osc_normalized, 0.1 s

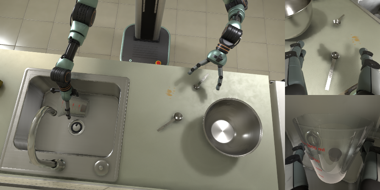R 726 -363 60, 33 5 -94, -94 -3 -33, 126, tips 0 -73 146, 12 71 147, -12 71 147. L 587 296 259, 74 -35 -57, -43 -90 0, 126, tips 0 75 145, 12 -74 147, -12 -74 147. Camera 1047 2 1284, -32 1 -95, -9 100 4

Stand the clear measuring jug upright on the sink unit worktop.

[-0.001, 0.001, 0.002, 0.000, 0.000, 0.000, -1.00, 0.000, 0.000, 0.000, 0.000, 0.000, 0.000, 0.000, 0.000, 0.000, 0.000, 0.000, 0.000, 0.000, 0.000, 0.000, -1.00, 0.000, 0.000, 0.000, 0.000, 0.000, 0.000, 0.000, 0.000, 0.000]
